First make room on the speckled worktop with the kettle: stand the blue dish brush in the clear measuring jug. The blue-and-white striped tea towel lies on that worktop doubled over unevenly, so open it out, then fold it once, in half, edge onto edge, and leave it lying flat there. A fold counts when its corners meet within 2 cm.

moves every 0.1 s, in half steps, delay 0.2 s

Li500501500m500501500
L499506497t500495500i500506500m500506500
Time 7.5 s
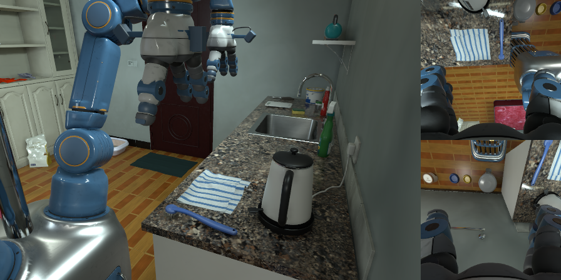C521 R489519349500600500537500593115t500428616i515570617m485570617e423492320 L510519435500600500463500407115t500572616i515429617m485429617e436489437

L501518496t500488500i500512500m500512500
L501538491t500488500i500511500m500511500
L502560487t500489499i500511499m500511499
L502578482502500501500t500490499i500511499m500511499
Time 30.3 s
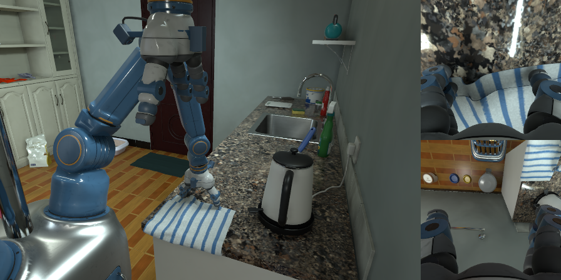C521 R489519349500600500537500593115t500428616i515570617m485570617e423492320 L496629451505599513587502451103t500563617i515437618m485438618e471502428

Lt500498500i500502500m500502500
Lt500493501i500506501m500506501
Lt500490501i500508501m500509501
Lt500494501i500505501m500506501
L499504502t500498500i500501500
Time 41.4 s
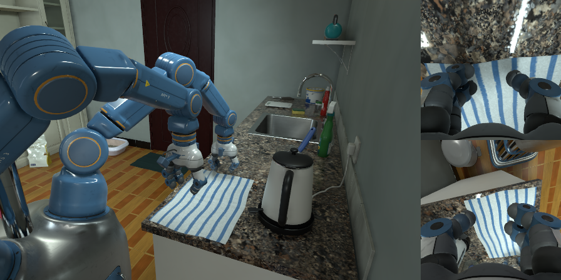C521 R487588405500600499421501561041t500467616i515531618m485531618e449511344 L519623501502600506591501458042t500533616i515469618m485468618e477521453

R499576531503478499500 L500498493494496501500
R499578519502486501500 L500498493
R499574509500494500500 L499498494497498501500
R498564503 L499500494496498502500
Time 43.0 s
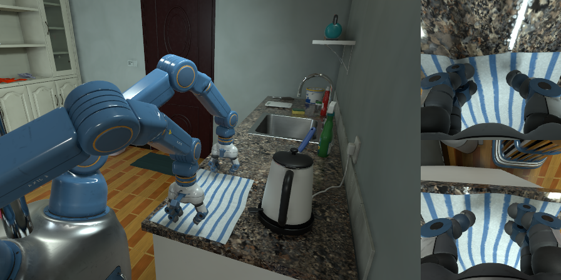C521 R486623417500600499407500537042t500467616i515532618m485532618e458530357 L519624498499600500593501464042t500533616i515469618m485468618e478523454

R497520501 L498518499
R499512502501500498500 L500510500
R500506500 Li501499500
hold
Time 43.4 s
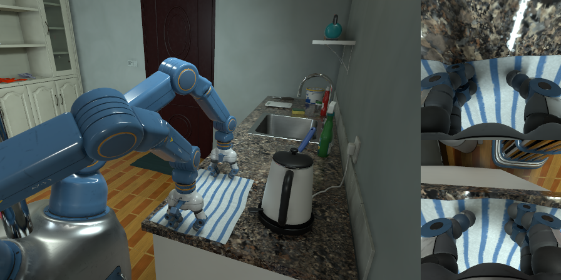C521 R486630418500600499407500537042t500467616i515532618m485532618e459533359 L518630498501600500593499463042t500533616i515469618m485468618e479525455

L500506500
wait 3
R501508498
R501510498i499501500 Li501498500
L500508500
Rt500500501
hold
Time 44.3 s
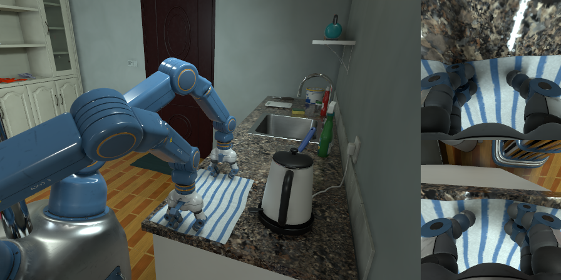C521 R486630418501600500407501537042t500467616i515531617m485531617e459533359 L518630498501600500593499463042t500533616i515469617m485468617e479525455

Ri499501501
R500510500
Rt500503500i500498501m500498500 Lt500497500i500502501m500503500
Rt500506500i500496500m500495500 Lt500495500i500504500m500505500
Ri500495500
Rt500505500i500495500m500495500 L500506500t500495500i500505500m500505500
Rt500505500i500496500m500495500 Lt500495500m500505500
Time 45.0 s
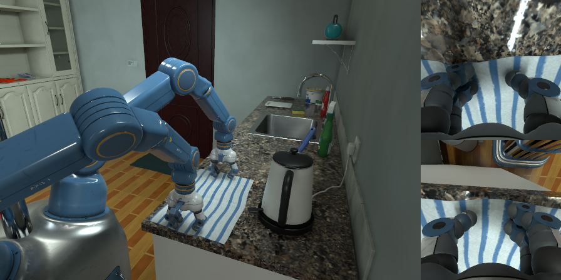C521 R486630418501600500407501537037t500470616i515529617m485529617e459533359 L518630498501600500593499463038t500531616i515469617m485471617e479525455

Rt500505500i500496500m500495500 L500506500t500495500i500504500m500505500
Rt500505500i500496500m500495500 L500508500t500495500i500504500m500505500
Rt500505500m500495500 Lt500495500i500504500m500505500
Rt500504500i500496500m500495500 Lt500496500i500504500m500505500
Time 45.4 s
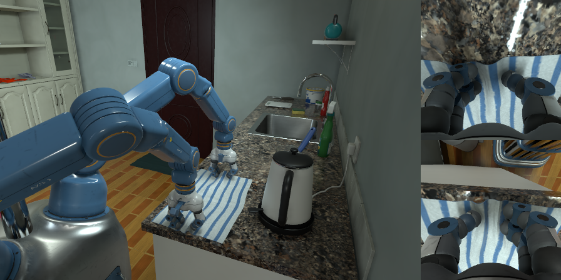C521 R486630418502600500407501537027t500475616i515525617m485525617e459533359 L518630498501600500593499463029t500526616i515473617m485475617e479525455

Rt500504500m500496500 Lt500496500i500504500m500505500
Rt500504501i500497501m500496501 Lt500496500i500504500m500505500
Rt500504501i500497501m500496501 Lt500496500i500504500m500504500
Rt500504501i500497501m500496501 L500506500t500496500i500504500m500504500
